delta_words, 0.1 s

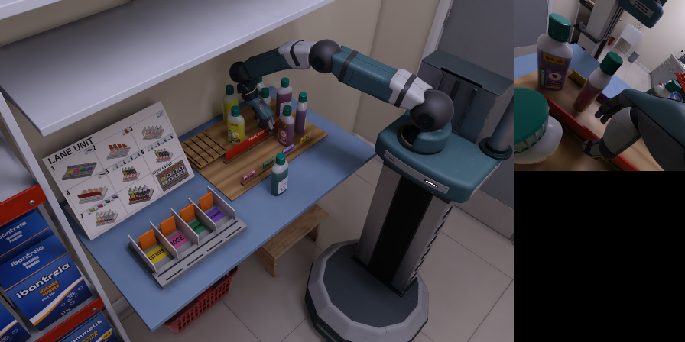R 34 1074 1268, -1 98 20, 69 15 -70, 47, tips 15 16 124, 21 78 126, 4 78 125. Base. Camera 2022, 1 72 69, 100 -1 0

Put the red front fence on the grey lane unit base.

R down 8 tipaway 0 close 6t500505500i500494499m500495500 B500500500
